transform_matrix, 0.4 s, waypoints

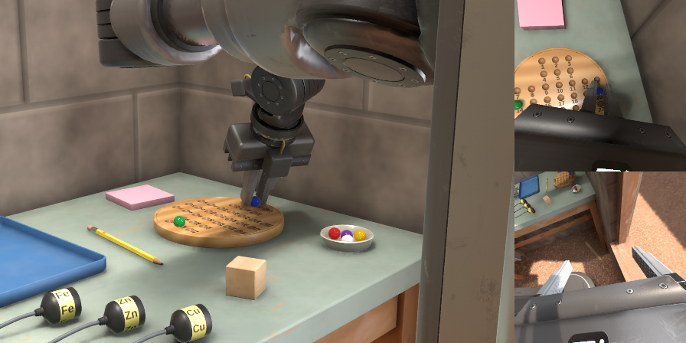R 491 -43 221, 13 75 -65, 99 -16 0, 110. L 493 735 33, 23 45 -86, 89 -45 0, 13. Camera -341 14 360, 73 63 -26, 65 -76 1
right matrix: 0.104 0.986 0.128 0.491 0.643 -0.165 0.748 -0.043 0.759 0.004 -0.652 0.221; gripper: 0.110
left matrix: 0.389 0.893 0.226 0.493 0.771 -0.449 0.452 0.735 0.505 -0.002 -0.863 0.033; gripper: 0.013

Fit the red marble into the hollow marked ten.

right matrix: 0.104 0.986 0.128 0.491 0.643 -0.165 0.748 -0.043 0.759 0.005 -0.651 0.221
left matrix: 0.391 0.893 0.223 0.493 0.774 -0.450 0.446 0.734 0.498 -0.001 -0.867 0.032; gripper: 0.028
